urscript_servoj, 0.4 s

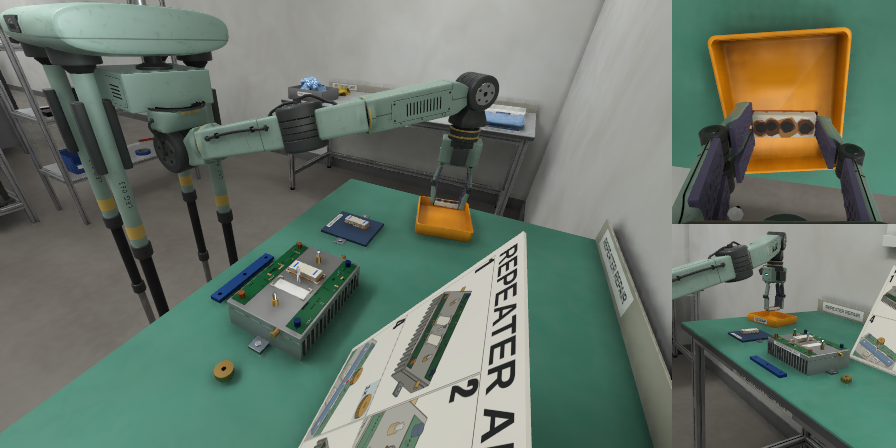R joints -9 106 -92 44 -77 100 -56, 795 359 72, -1 0 -100, -94 -35 0, 55. Torso joints 580. Base. Camera 1020 -356 410, -54 66 -52, 76 64 3
servoj([-0.1647, 1.8491, -1.5993, 0.7682, -1.3500, 1.7518, -0.9833])
rq_move(138)
set_torso([0.580])
set_base([0.000, 0.000, 0.0000])

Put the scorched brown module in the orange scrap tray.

servoj([-0.1697, 1.8473, -1.6017, 0.7644, -1.3546, 1.7471, -0.9834])
rq_move(158)
set_base([0.000, 0.000, -0.0001])
